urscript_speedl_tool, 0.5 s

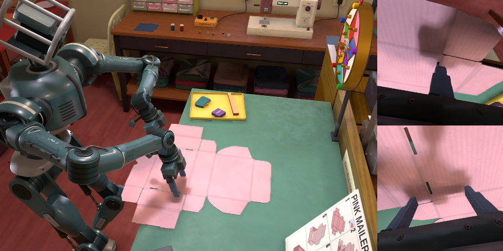R -39 959 928, 24 97 -5, 20 0 98, 94. L -102 957 1171, 42 90 -8, 21 -1 98, 0. Base. Camera 1848, 0 60 80, 100 1 0

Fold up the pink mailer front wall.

speedl(in_tool([0.027, 0.064, 0.038, 0.01, 0.06, -0.01]), a=5) # right
rq_move(19) # right
speedl(in_tool([0.168, -0.126, -0.082, 0.02, -0.11, -0.01]), a=5) # left
rq_move(255) # left
set_base([0.000, 0.000, 0.000])
